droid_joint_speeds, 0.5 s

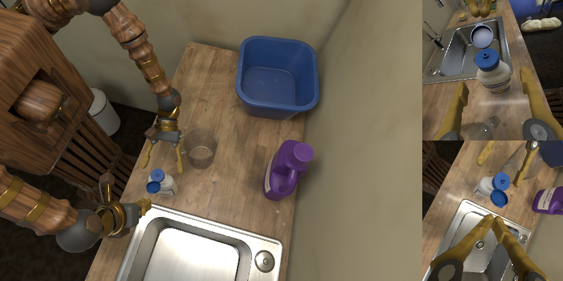R joints 145 -5 -8 110 -120 42 -157, 488 -173 236, 19 43 -88, 94 19 29, 0. L joints 125 -10 11 100 -89 46 -149, 480 -44 173, 10 -80 -59, -99 -12 1, 100. Torso joints 542. Camera 672 -232 872, -9 41 -91, 96 27 2

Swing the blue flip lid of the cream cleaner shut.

[-0.11, 0.00, 0.09, -0.01, 0.09, -0.13, -0.07, 1.00, -0.18, 0.00, 0.13, -0.16, 0.01, -0.17, -0.04, 0.00, 0.002]
